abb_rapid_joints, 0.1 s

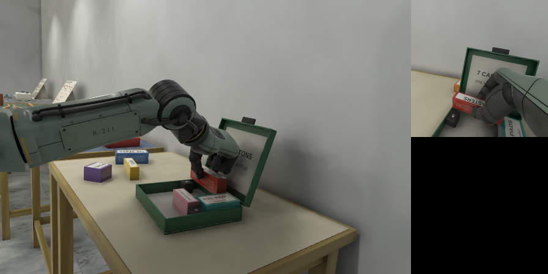R joints 47 8 95 25 -55 6, 578 -353 76, 47 20 -86, 64 -75 17, 10, tips 19 36 148, 21 75 150, 8 54 76, -13 51 67. Torso joints 631. Base. Camera -100 -488 274, 96 21 -16, 23 -97 7
MoveAbsJ [46.5,8.4,95.5,24.9,-55.0,5.7], vmax, fine, tool0;
g_MoveTo 10.1;
Set_thumb [19.2,35.5,148.4];
Set_index [20.7,75.4,150.1];
Set_middle [8.5,54.1,76.0];
Set_ring [-13.4,51.5,67.3];
Set_torso [631.2];
Set_base [0.0,0.0,0.0];

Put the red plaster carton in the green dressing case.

MoveAbsJ [46.8,8.2,94.4,25.4,-53.9,4.8], vmax, fine, tool0;
g_MoveTo 0.0;
Set_thumb [20.9,51.4,144.6];
Set_index [22.8,61.0,146.0];
Set_middle [8.5,54.2,76.1];
Set_ring [-13.4,51.5,67.2];
